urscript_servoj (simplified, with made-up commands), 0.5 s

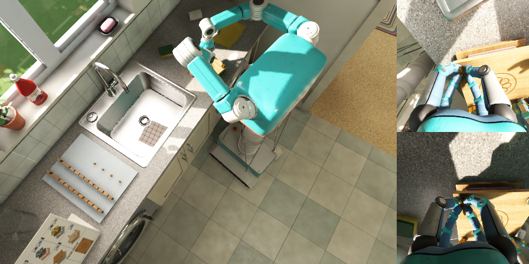R joints 79 23 -75 75 82 -85 -62, 490 -45 84, 0 -1 -100, -63 77 -1, 8, tips 0 -12 123, 10 0 122, 0 10 123, -10 0 122. L joints 120 27 -129 113 -68 34 112, 363 99 83, 0 0 -100, 88 47 0, 8, tips 0 10 123, 12 0 123, 0 -11 123, -12 0 123. Torso joints 553. Base. Camera -202 727 1438, 26 -24 -93, -73 -68 -3
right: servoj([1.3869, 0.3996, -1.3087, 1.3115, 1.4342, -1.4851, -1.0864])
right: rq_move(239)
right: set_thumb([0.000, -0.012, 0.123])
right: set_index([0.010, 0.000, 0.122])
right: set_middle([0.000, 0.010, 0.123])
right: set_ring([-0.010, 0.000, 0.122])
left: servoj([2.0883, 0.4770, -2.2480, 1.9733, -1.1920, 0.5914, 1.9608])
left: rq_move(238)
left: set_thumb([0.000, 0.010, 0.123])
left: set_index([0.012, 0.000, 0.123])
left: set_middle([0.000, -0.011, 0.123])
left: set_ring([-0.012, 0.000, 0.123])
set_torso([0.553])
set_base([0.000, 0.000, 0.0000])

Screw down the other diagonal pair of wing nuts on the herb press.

right: servoj([1.4064, 0.3967, -1.3012, 1.3014, 1.4453, -1.4931, -1.3203])
right: rq_move(224)
right: set_thumb([0.000, -0.015, 0.123])
right: set_index([0.015, 0.000, 0.123])
right: set_middle([0.000, 0.014, 0.123])
right: set_ring([-0.015, 0.000, 0.123])
left: servoj([2.1493, 0.4575, -2.2717, 1.9998, -1.1430, 0.5518, 2.1985])
left: rq_move(200)
left: set_thumb([0.000, 0.021, 0.124])
left: set_index([0.022, 0.000, 0.124])
left: set_middle([0.000, -0.021, 0.123])
left: set_ring([-0.021, 0.000, 0.123])
set_base([0.000, 0.000, 0.0002])
